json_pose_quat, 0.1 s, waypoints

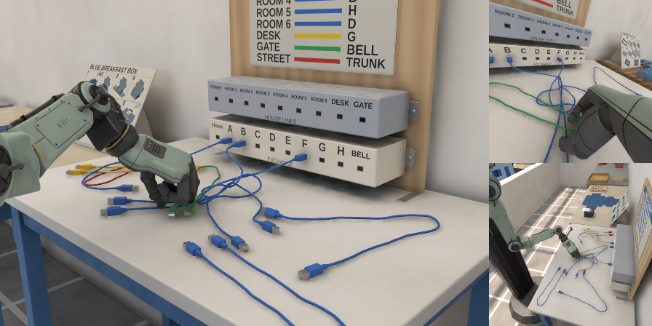R 466 271 19, 24 31 -92, 78 -62 0, 19, tips 20 29 149, 20 82 150, 8 53 90, -14 48 79. Base. Camera 50 -609 366, 53 80 -27, 83 -56 -2
{"arm": {"position": [0.466, 0.271, 0.019], "rotation": [0.087, -0.883, -0.426, -0.179], "gripper": 0.019, "thumb": [0.020, 0.029, 0.149], "index": [0.020, 0.082, 0.150], "middle": [0.008, 0.053, 0.090], "ring": [-0.014, 0.048, 0.079]}, "base": [0.000, 0.000, 0.000]}

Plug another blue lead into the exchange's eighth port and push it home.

{"arm": {"position": [0.462, 0.255, 0.019], "rotation": [0.085, -0.883, -0.426, -0.179], "gripper": 0.018, "thumb": [0.019, 0.030, 0.149], "ring": [-0.014, 0.048, 0.080]}}
